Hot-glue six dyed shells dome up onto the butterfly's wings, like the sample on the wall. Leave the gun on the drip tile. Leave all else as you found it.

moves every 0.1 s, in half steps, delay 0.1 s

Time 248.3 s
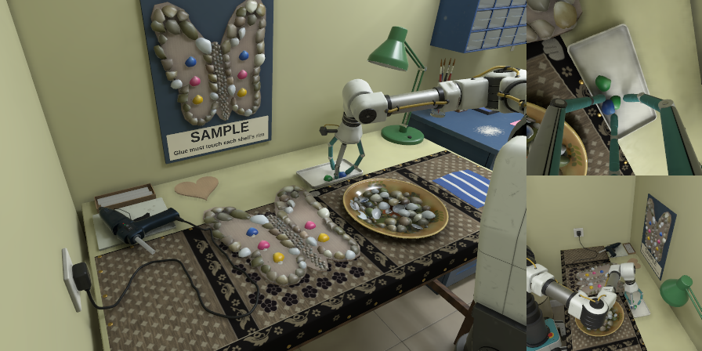C531 R564655515496598521545483588040t500474700i523513700m477513700e655571477

hold
hold
R501500498t500499500
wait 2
Rt500504500i495497499m505497499
hold
Rt500505500i495497500m504497500
Rt500501500i499499500m501499500
hold
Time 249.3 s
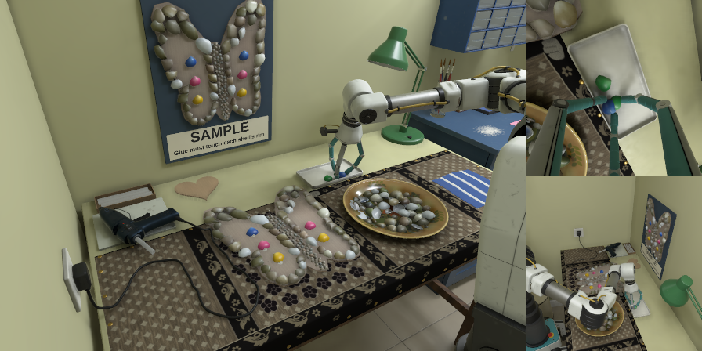C531 R564655515496598521545483588031t500478699i517510700m480512700e655572477

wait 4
R498496499
R500494500
R499490502
R499486502
R497480500t500502500i499499500m502499500
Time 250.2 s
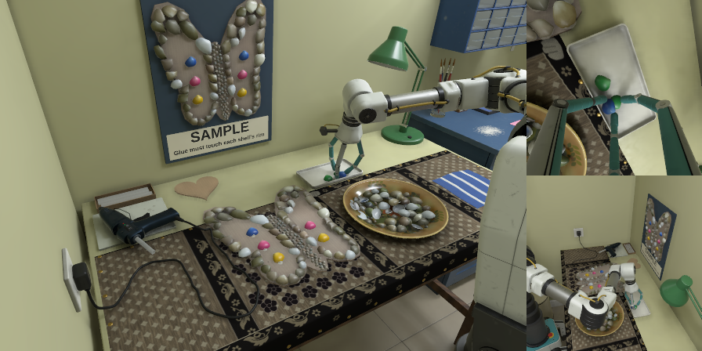C531 R564655515496598521544483588031t500477699i518510699m481511699e655572477

R497476500
R498470499m502499500
R498466499t500501500i499499500
Rt500501500i498499500
R500484497i500501500
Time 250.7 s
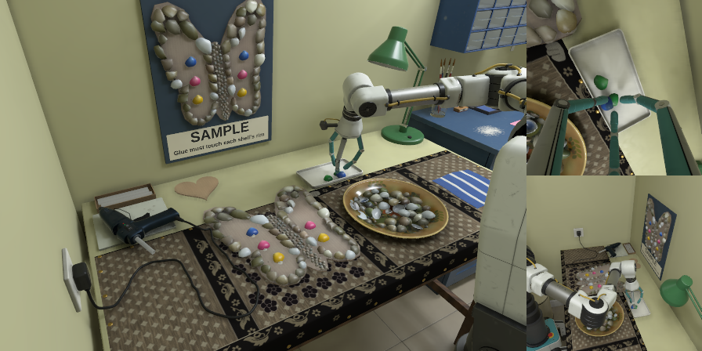C531 R564650516496598521545483588026t500480699i517509699m483510699e655570477

Ri501501500
hold
Rt500496500i504502500m496502500
R500498497t500495500i504502500
hold
Rt500499500
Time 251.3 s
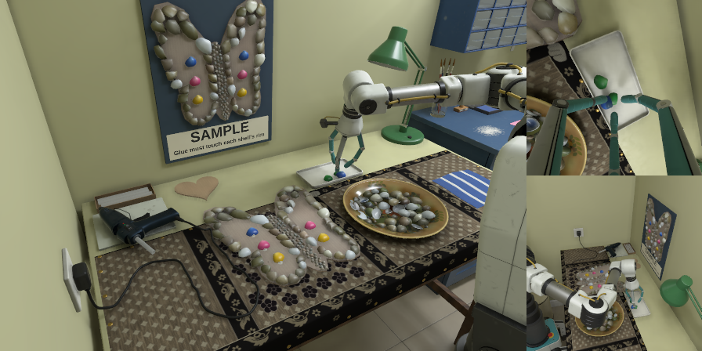C531 R564649516496598521545483588034t500476699i520512699m480512699e655570478

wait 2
R500502497t500498500i502501500m498501500
R498506499
R498514499500498500500
R498520496
R500524497
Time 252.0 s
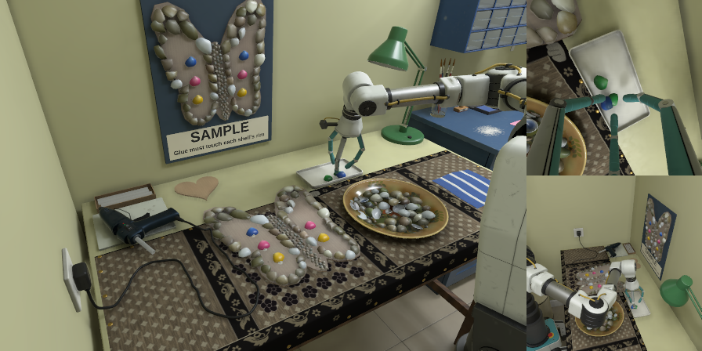C531 R564651516496598521544483588039t500473699i523513699m478513699e655571477

R500526497500498500500
R500520497
hold
hold
hold
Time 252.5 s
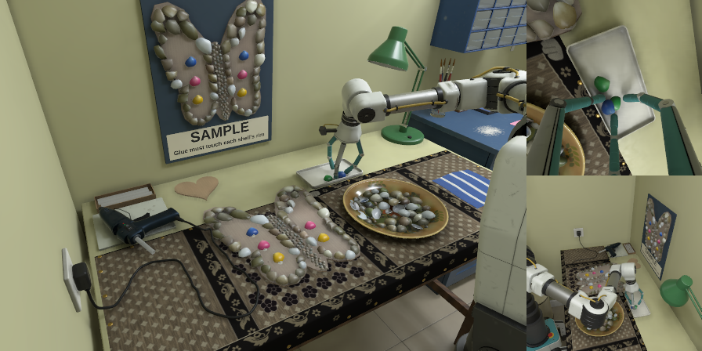C531 R564655515496598520543483589039t500474699i523513699m477513699e655572477

hold
Rt500502500i498499500m502499500
Rt500504500i496498500m504498500
Rt500504500i496498500m504498500
Rt500504500i496498500m504498500
Rt500501500i499499500m501499500
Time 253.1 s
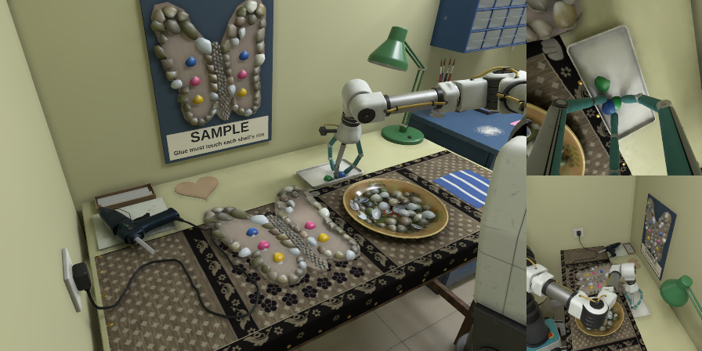C531 R564655515496598520543483589032t500477699i519511699m481512700e655572477

hold
Rt500499500m501498499
hold
hold
Rm500499500
hold
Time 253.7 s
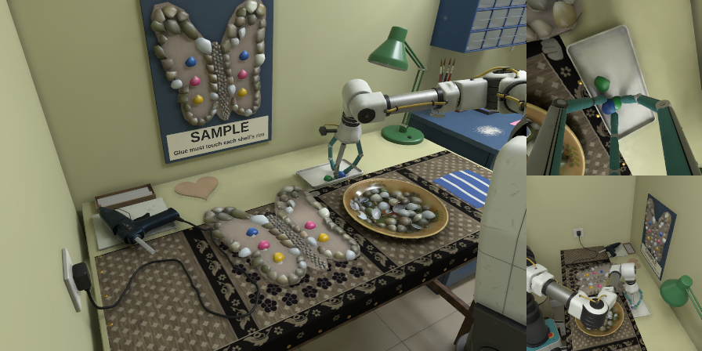C531 R564655515496598520543483589031t500477699i518510699m481511699e655572477

hold
R498496499t500502500i499500500m501498500
R498494499
R498490499
R500486500m502498499
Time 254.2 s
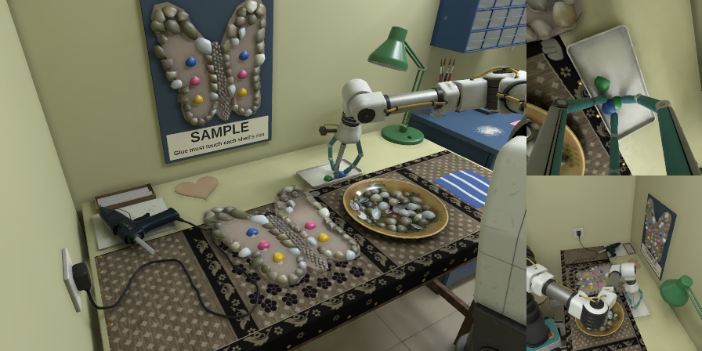C531 R564655515496598520543483589030t500478700i517510699m481511700e654572477

R499480502
R499476502
R498470499
R498466499m501499500
R500472497
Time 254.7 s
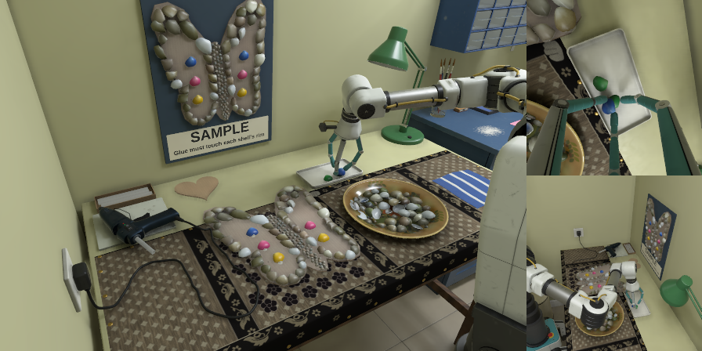C531 R563652516496598520543483589030t500478700i517510699m481511699e654571478

hold
hold
hold
hold
hold
R494486489500496500500
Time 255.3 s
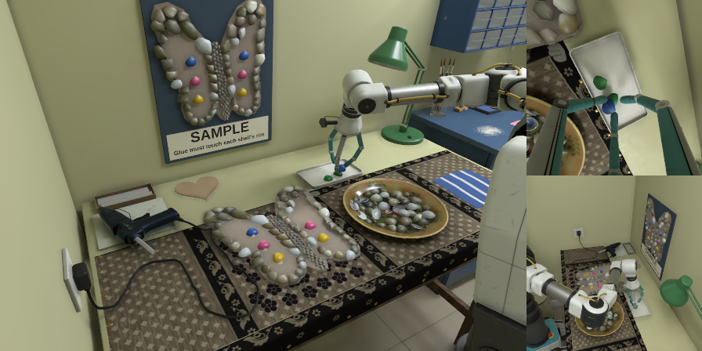C531 R563649516496598520543483589030t500478700i517510699m481511700e655570478

R487474478499490502500
R473468461499482502500
R463472445497474503500
R452480430497466503500e489494504
R444488418499460504500e482494506
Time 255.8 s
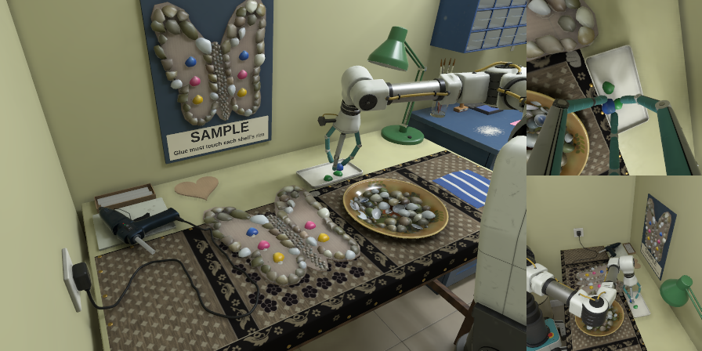C531 R559645510493598519534485593030t500478700i517510699m481511700e654569478

R438494407499456504500e476500506
R433498400496452505500
R431498399496452505500
R431498399496452505500
R430498398496452505500
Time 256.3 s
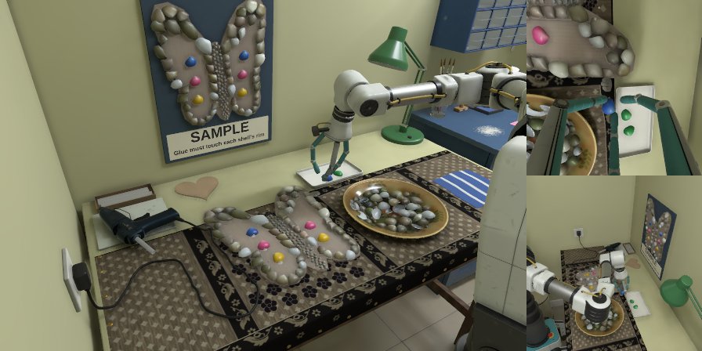C531 R546644491485598514504487599030t500478700i517510699m481511700e649570479

R429496399496452505500
R432498402496456505500e449506507
R435498404496460505500
R443500416497466503500
R451500429497472503500
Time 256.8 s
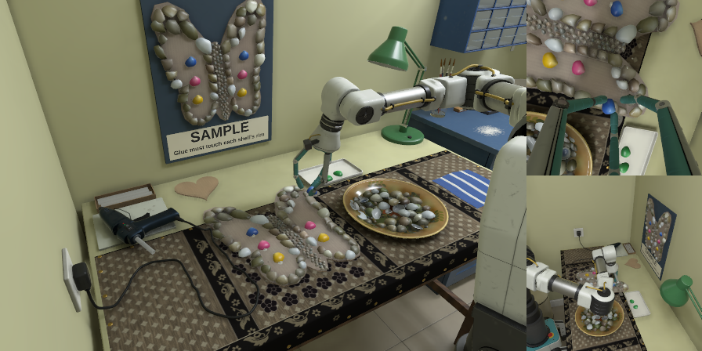C531 R531644472479598506474489596030t500478700i517510699m481511700e638572481

R462500443497480503500
R471500457499486502500
R482498472
hold
hold
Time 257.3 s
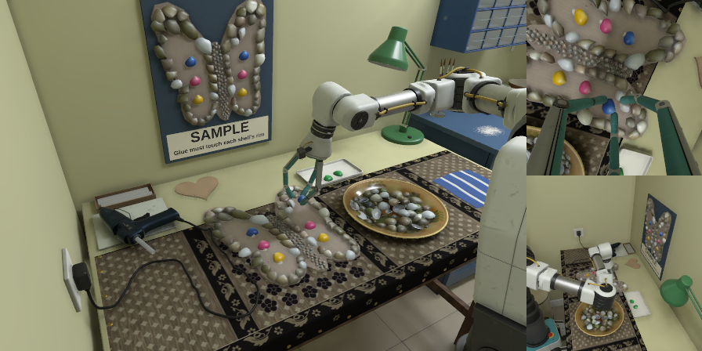C531 R525644462478597502463489592030t500478700i517510699m481511700e630573481

hold
hold
R500512497
R501526498502500501500
R503540497
R503542497
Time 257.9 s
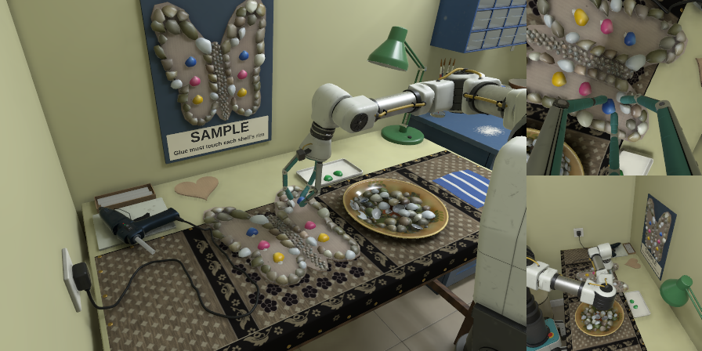C531 R524646462478597502463489592030t500478700i517510699m481511700e630574481

R501538496
R501528496
R500522497
R500516497
R500510497
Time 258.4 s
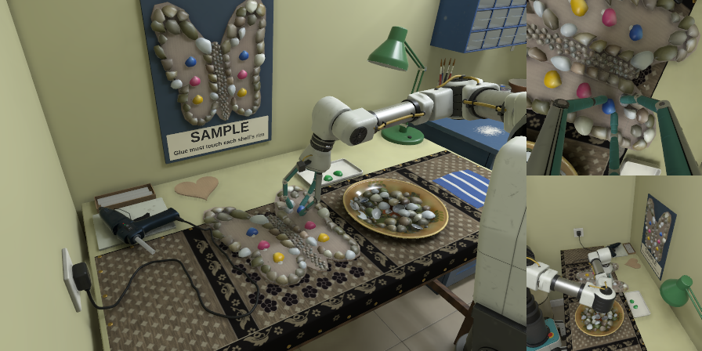C531 R525653461477597503463489592030t500478700i517510699m481511700e630578480

hold
hold
hold
Rm501499500
Rt500501500
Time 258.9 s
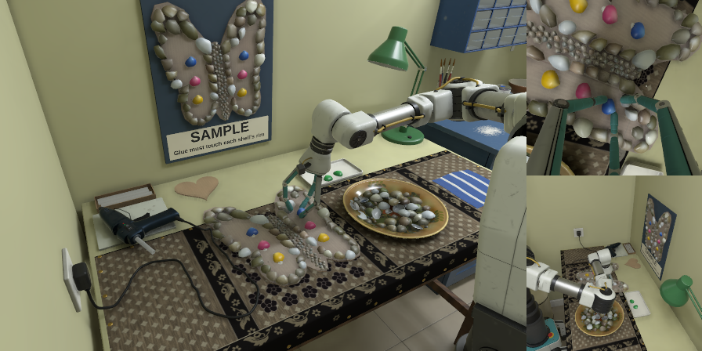C531 R525655461477597503463488592030t500478700i517510699m481511700e630579480

Rt500499500m499500500
Rt500498500i501501500m499501500
Rt500497500i502501500m498501500
Rt500496500i505503500m497502500
Ri505503500
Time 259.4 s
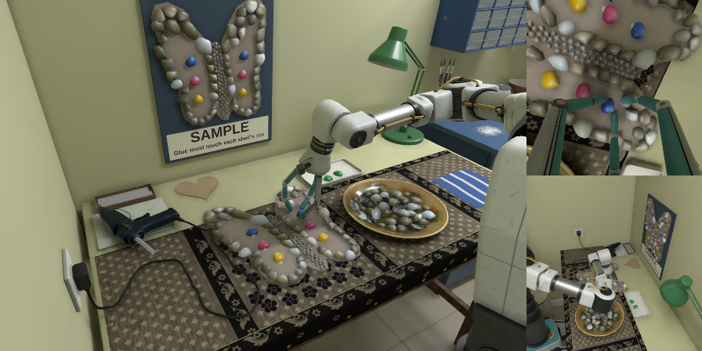C531 R525655461477597503463489592033t500476700i518511699m480512700e630579480

Rt500499500
R500496497e502492501
R500490497
R500480497
R498462499
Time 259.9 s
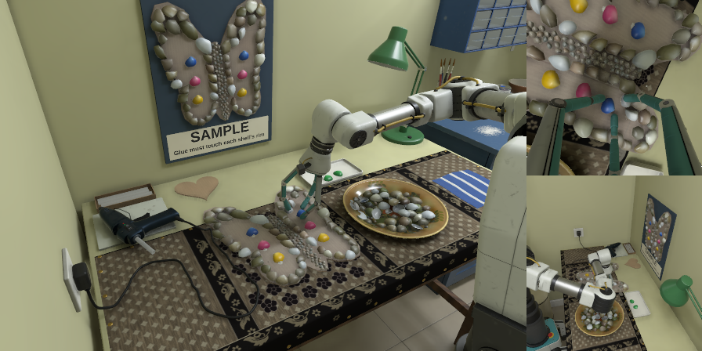C531 R525655461477597503463489592040t500473700i523514699m477514700e630578480

R500450500
R501456498
hold
hold
hold
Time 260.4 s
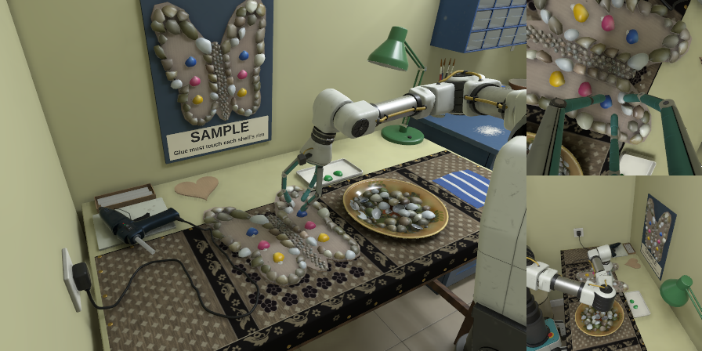C531 R525648461477597503463488592040t500473700i523514699m477514700e630575480

hold
R500482497t500498500i502501500m498501500
R497466497500498500500t500492500i507504500m493504500
R489454501500490500500t500487500i511506500m488506500
R482452503501480498500t500484500i514508500m486508500
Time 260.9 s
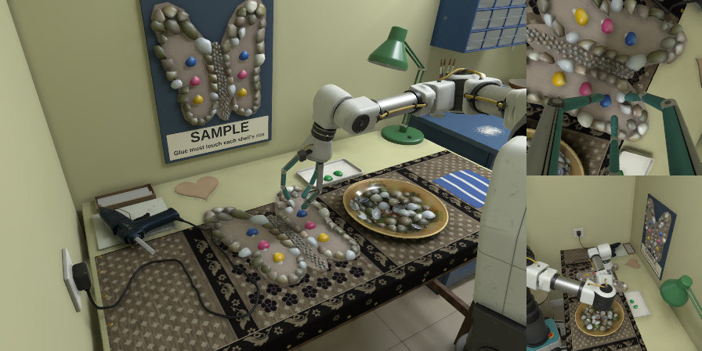C531 R524644461477597502461489591057t500465700i530518700m470517700e630573481

R471458506501470498500t500484500i515508500m485508500
R464464506500464500500t500484500i515508500m485509500
R459470507500460500500t500484500i515508500m485509500e469478502
R459472507500460500500t500488500i511507500m489506500
R462474507500462500500
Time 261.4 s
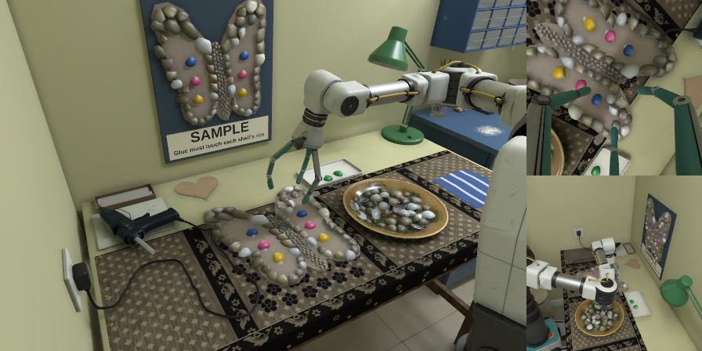C531 R518637463477597498443489581107t500440700i552530700m448530700e626570481

R468478507500468500500
R475482505500474500500
R482486503502482501500
R489490501502488501500
hold
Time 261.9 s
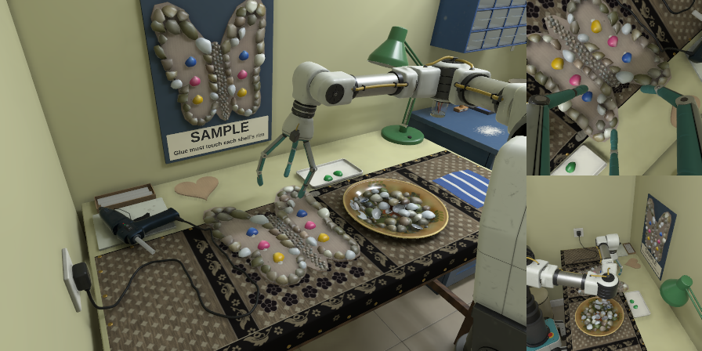C531 R513634464478597493428489569115t500436700i555532700m445532700e620567481

hold
hold
hold
B502503501
B508513502
B517526504
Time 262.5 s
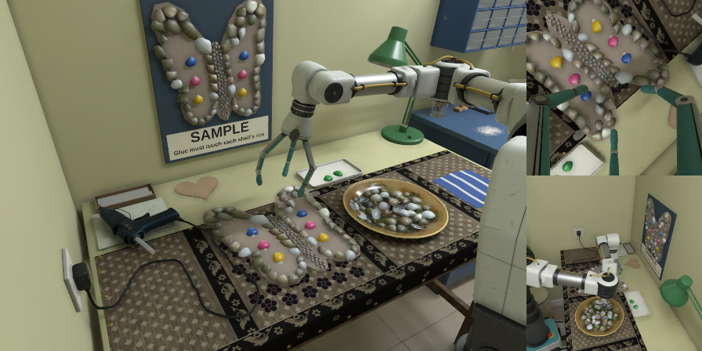C531 R512634464478597493427488567115t500436700i555532700m445532700e619567481

B524538505
B529546507
B531548508
B530545507
B525537506
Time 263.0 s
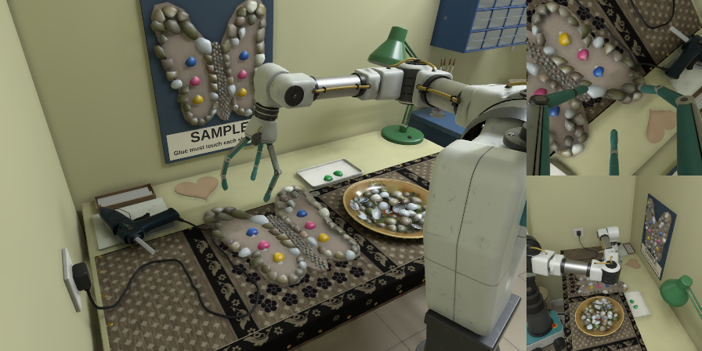C531 R482634456479597493425488565115t500436700i555532700m445532700e585567476

B518526505
B510513503
hold
hold
hold
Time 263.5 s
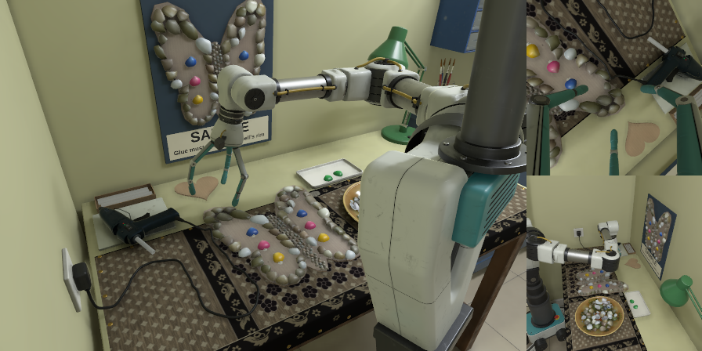C531 R469634454479597493424488564115t500436700i555532700m445532700e577567476

hold
hold
hold
hold
hold
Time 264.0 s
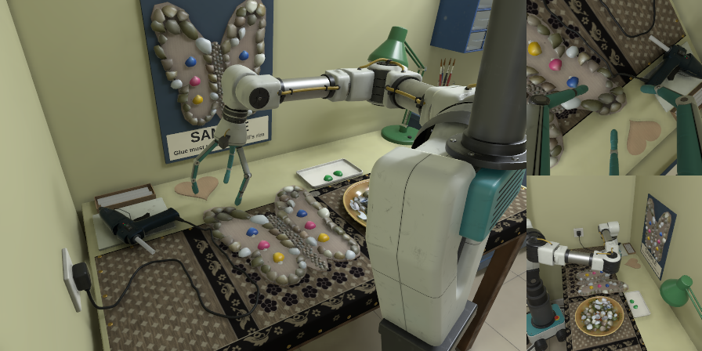C531 R470634454478597492424488564115t500436700i555532700m445532700e576567475

hold
R498498496
R484496491503494500500
R463494484505486497500
R439494476508476497500
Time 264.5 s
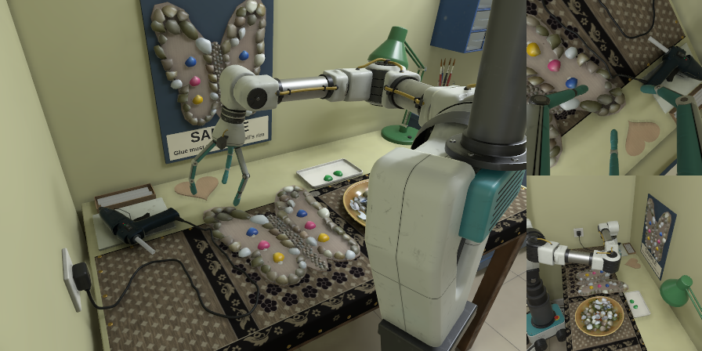C531 R469634454478597493424488563115t500436700i555532700m445532700e575567475

R421494469511466494500
R406496462512460492500
R398496460515456492500
R392496457515454492500e371482450
R389498457516452493500e371480442
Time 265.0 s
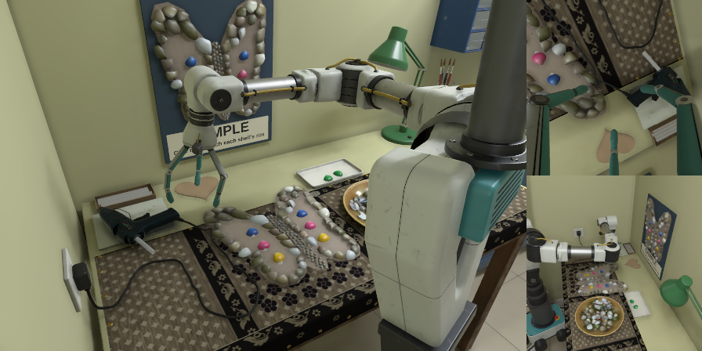C531 R452633448485599495410488542115t500436700i555532700m445532700e556566470

R386500455516452493500
R382506454516454493500
R386512455514460493500
R395516457512466495500
R415516467510474498500
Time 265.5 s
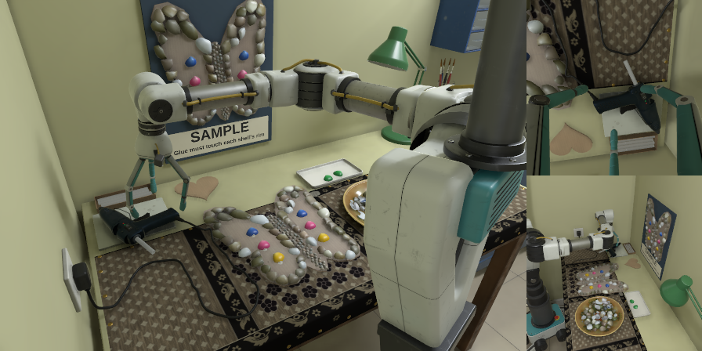C531 R430635440491600501401491510115t500436700i555532700m445532700e529563456

R437514475507482498500
R463508484
hold
hold
R500498497502500501500
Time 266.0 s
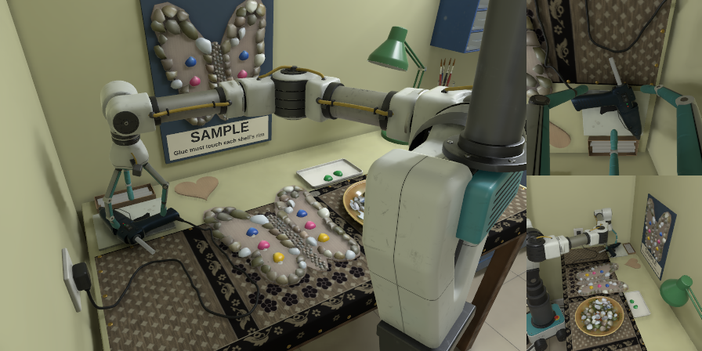C531 R419637436493600504400493500115t500436700i555532700m445532700e517563444

hold
hold
R503512500501500498500
R503526503500498497500
R503542503500498494500e492516485
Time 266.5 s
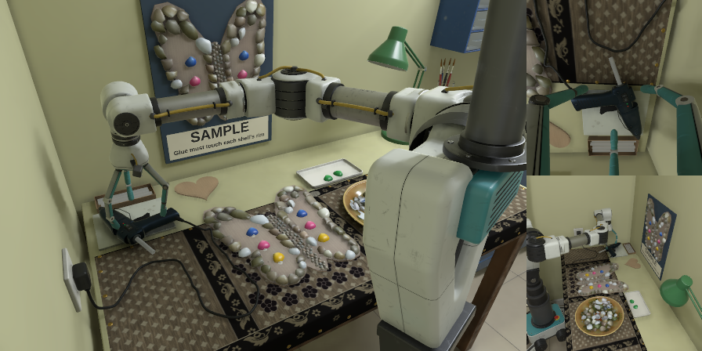C531 R419638437493600504400493500115t500436700i555532700m445532700e517563444

R503548503500498494500
R503550500501498496500
R503546497
R503542497
R501534498
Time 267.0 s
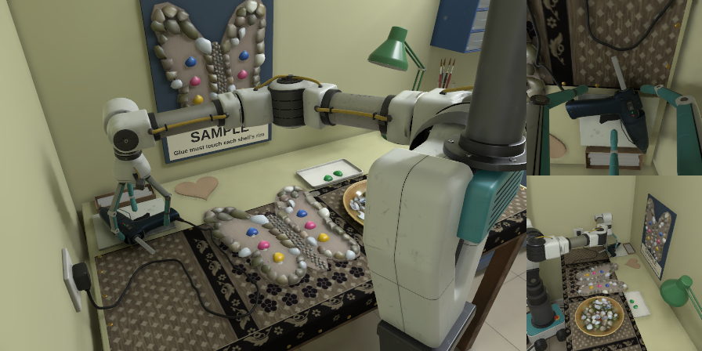C531 R420649437496600504400496499115t500436700i555532700m445532700e515568442

R500522497
hold
hold
hold
hold
hold
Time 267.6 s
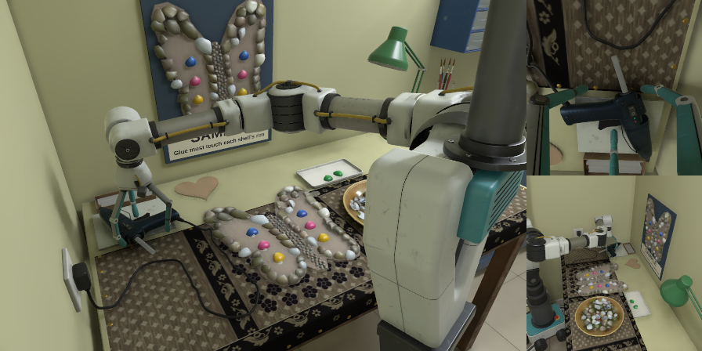C531 R420652437496600504400496499115t500436700i555532700m445532700e515570441

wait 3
Rt500504500i496497500m503499500
hold
Rt500504500
Rt500504500i496498500m503498500
Rt500504500i496498500
Rt500504500i496498500m503498500
Rt500504500i496498500m503498500
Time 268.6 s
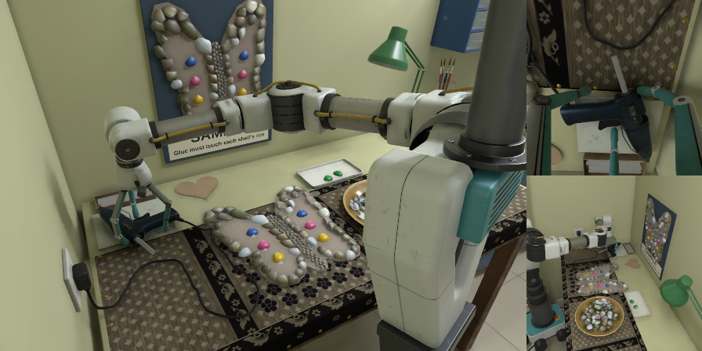C531 R420652437496600504400496499101t500444700i548528700m449529700e515570441

Rt500505500i496498500m503498500
Rt500505500i496497500m504498500
Rt500505500i496497500
Rt500505500i500500499m504498500
Rt500505500i500501500m500500499
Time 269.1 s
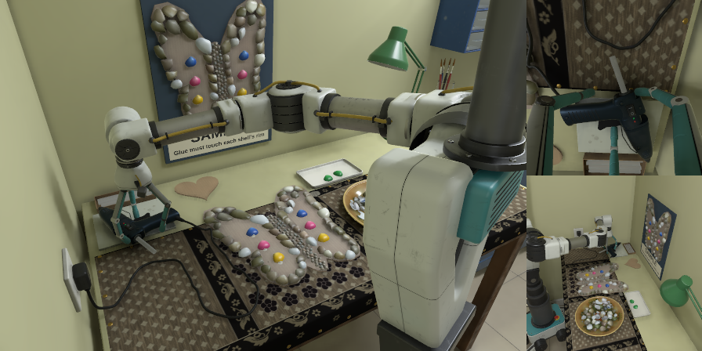C531 R420652437496600504400496499089t500452700i544525700m453527700e515570441

Rt500505500
Rt500505500
Rt500505500
Rt500505500
Rt500505500
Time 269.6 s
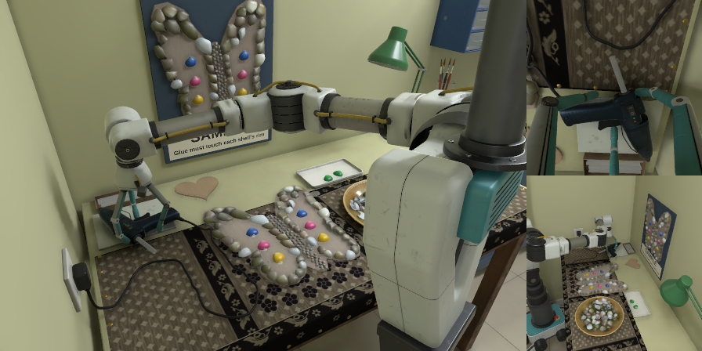C531 R420652437496600504400496499085t500460700i545526700m453527699e515570441

Rt500506500
Rt500506500
Rt500506500
Rt500506500
Rt500506500
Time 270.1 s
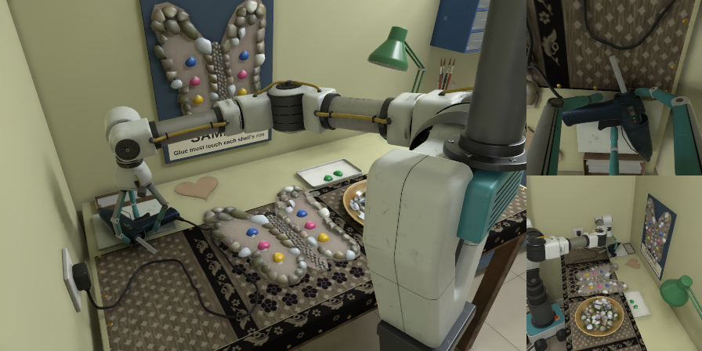C531 R420652437496600504400496499078t500470700i545526700m453527699e515570441

Rt500506500
Rt500506500
Rt500506500
Rt500506500
Rt500503499i496497500m504497501
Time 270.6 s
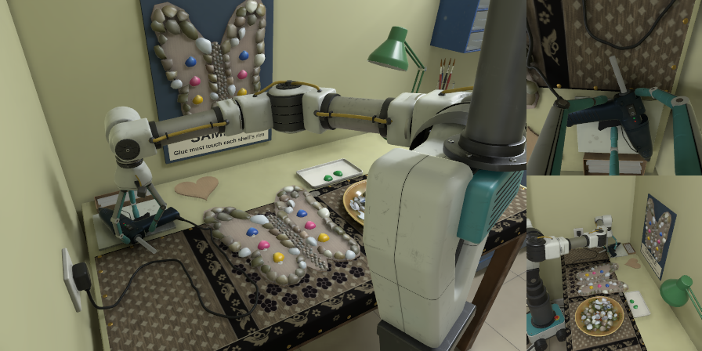C531 R420652437496600504400496499072t500479700i545526700m453527699e515570441

R500498497t500506497i490494499m511494500
Rt500509496i487492498m515491499
Ri489494499
Ri490497499
Rt500506499
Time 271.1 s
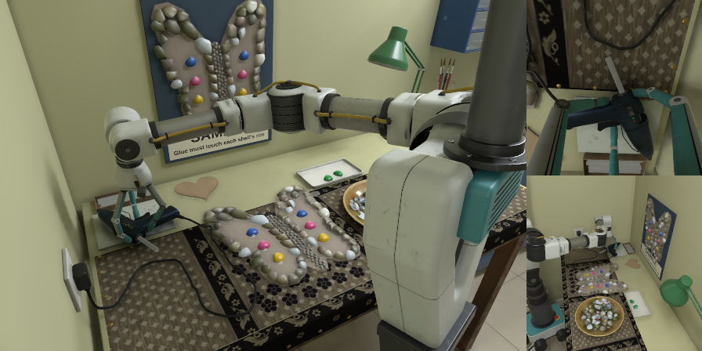C531 R420652437496600504400496499064t500483698i541522699m455526699e515570441

hold
Rt500505499i490498499
hold
hold
R501482498
